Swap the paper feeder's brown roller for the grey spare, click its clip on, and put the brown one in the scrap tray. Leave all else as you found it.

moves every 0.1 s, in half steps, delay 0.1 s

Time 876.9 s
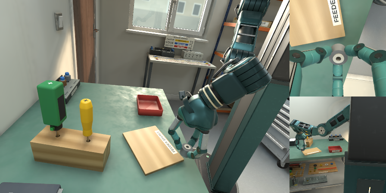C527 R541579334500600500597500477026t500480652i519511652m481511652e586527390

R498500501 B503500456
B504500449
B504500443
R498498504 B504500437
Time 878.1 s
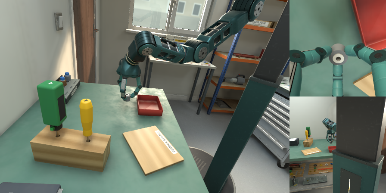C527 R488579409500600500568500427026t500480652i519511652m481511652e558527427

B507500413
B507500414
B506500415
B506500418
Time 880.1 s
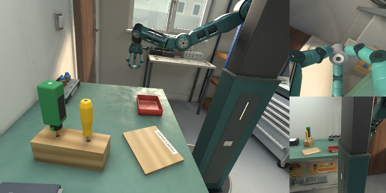C527 R489579514500600500508500400026t500480652i519511652m481511652e556527489

R500500503i483492492m517492492 B526501529
Ri483492492m517492492 B531501535
R499500498500498500500i483492491m517492491 B536501541
Ri483492491m517492491 B541502548
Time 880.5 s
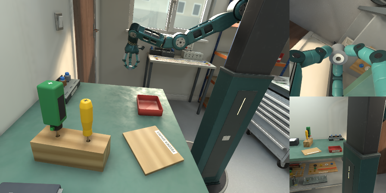C527 R482579511500600500519500402026t500480652i519511652m481511652e552527492

Ri483492492m517492492 B544502554
Ri483492492m517492491 B548502559
Ri483492492m517491491 B552503564
Ri483492491m517491491 B556503571
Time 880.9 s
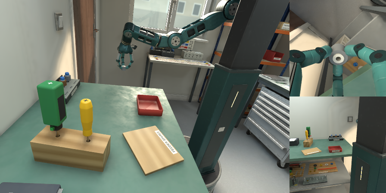C527 R472579505500600500536500407026t500480652i519511652m481511652e544527497

Ri483492491m517492491 B559504574
Ri483492491m517492491 B561504577
R499502498i483492492m517492491 B562505580
Rt500512495i483492492m517491491 B564505583
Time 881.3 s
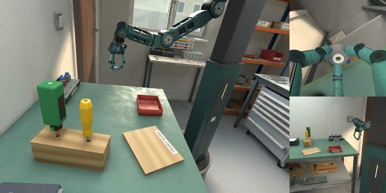C527 R460579493500600500556500417026t500480652i519511652m481511652e533527502

Ri483492491m518491491 B566505584
R499500498i482492491m518491491 B567505584
Ri483492491m517491491 B567506586
Ri483492492m517492492 B567506587
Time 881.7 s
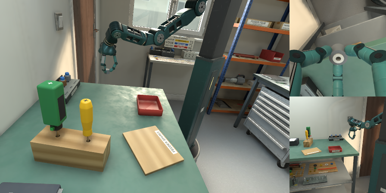C527 R450579477500600500575500434026t500480652i519511652m481511652e518527504

Ri483492492m517492492 B566506585
Rt500511495i483492492m517492492 B565505581
Ri483492492m517492492 B564505580
Ri484492492m517492492 B562505578
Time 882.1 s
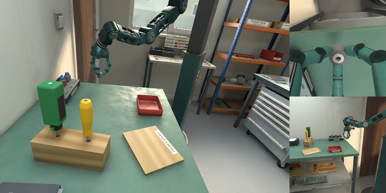C527 R445579459500600500589500455026t500480652i519511652m481511652e504527502

Ri484492492m517492492 B560505576
Ri484492492m517492492 B557505572
Ri483492492m517492492 B554504567
Ri483492492m517492492 B551504561
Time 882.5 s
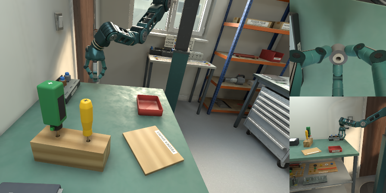C527 R445579442500600500597500477026t500480652i519511652m481511652e492527498

R500500500i483492492m517492492 B547503557
Ri483492492m517492492 B543503552
Ri484492492m517492492 B539502546
Ri484492492m517492492 B534502539
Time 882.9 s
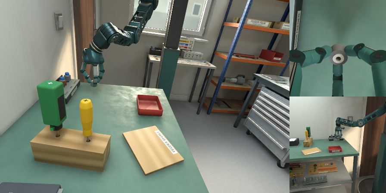C527 R447579429500600500600500495026t500480652i519511652m481511652e483527492

R500498500i484492492m517492492 B529501533
R501498502i483492492m517492492 B525501526
Ri483492492m517492492 B519501520
Ri483492492m517492491 B514501514
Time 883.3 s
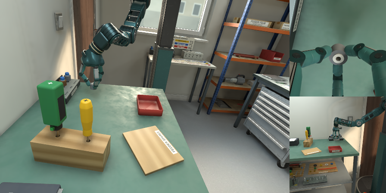C527 R448579421500600500600500505026t500480652i519511652m481511652e477527488

R498498501i483492492m517492492 B508500509
Ri483492492m517492492
Ri483492492m517492492
Ri483492492m517492492
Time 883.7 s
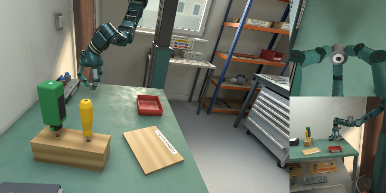C527 R447579420500600500600500507026t500480652i519511652m481511652e475527486

R503500500i483492492m517492492
Ri483493492m517492492
Ri483493492m517492492
Ri483493492m517492492
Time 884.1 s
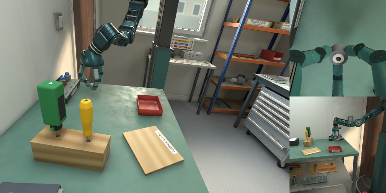C527 R448579420500600500600500507026t500480652i519511652m481511652e475527486

Ri483493492m517492492
Ri483493492m517492492
Ri483493492m517492492
Ri483493492m517492492
R500508497i483493492m517492491
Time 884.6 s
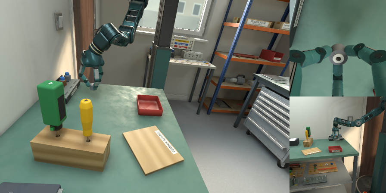C527 R449579420500600500600500507026t500480652i519511652m481511652e476527486

R498524491500498500500i483493492m517492491
R497540487500496500500i483493492m517492492
R498548484500494500500i483492492m517492492
R497544487500494500500i483492492m517492492
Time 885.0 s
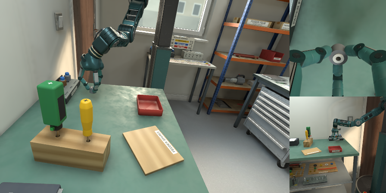C527 R448583419500600500600500508026t500480652i519511652m481511652e475525485

R499532493i483492492m517492492
R499518498i483492492m517492491
Ri483493492m517492491
Ri483493492m517492492
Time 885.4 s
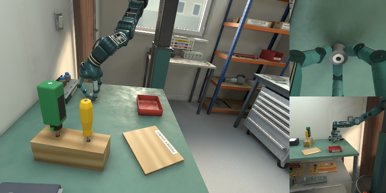C527 R448591416500600500599500511026t500480652i519511652m481511652e475521483

Ri483492492m517492492
Ri483492492m517492492
Rt500506497i491496496m509496496
R500502500t500499500i499500500m501500500
Ri501500500m499500500
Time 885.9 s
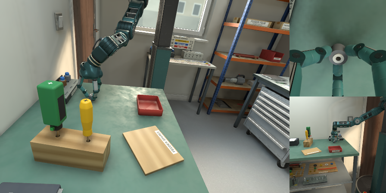C527 R448591416500600500599500511027t500479652i519511652m481511652e475521483

Rt500499500i501501500m499501500
Rt500498500i502501500m498501500
Rt500497500i502501500
R500492500t500491500i507504500m493504500
R501476502t500486500i511507500m489507500
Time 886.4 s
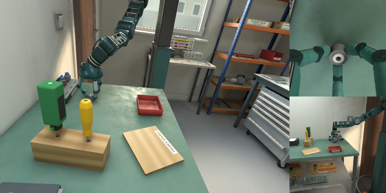C527 R448591416500600500599500511033t500476652i522513652m478513653e475521483

R496452501t500485500i513507500m487508500
R485432504
R468424507t500495500
R451428512
